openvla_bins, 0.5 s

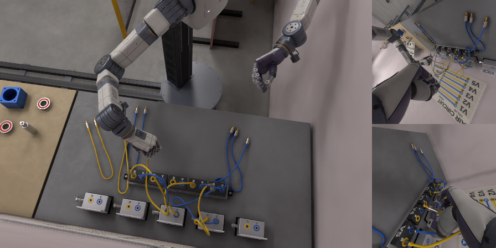R -140 117 1054, 2 74 67, 100 3 -7, 1, tips 18 35 105, 20 57 107, 6 45 63, -10 43 56, -22 41 51. L 276 -127 974, -15 90 -41, 85 -10 -52, 0, tips 14 -46 122, 22 -51 126, 4 -49 125, -13 -51 122, -28 -53 109. Base. Camera 1184, -1 -38 -92

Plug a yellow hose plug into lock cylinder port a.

69 135 64 69 124 124 0 128 128 128 128 128 128 128 128 128 128 128 128 128 128 128 128 128 128 128 128 128 1 128 128 128 128 128 128 128 128 128 128 128 128 128 128 128 128 128 128
